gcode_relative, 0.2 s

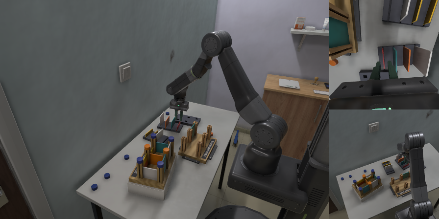R 556 -196 81, 0 0 -100, 99 14 0, 20. Base. Camera 121 838 747, 41 -78 -47, -89 -46 1

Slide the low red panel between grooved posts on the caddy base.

G91 G1 X-0.5 Y-0.7 Z-20.4 A0.0 B0.0 C-0.5 S19.7
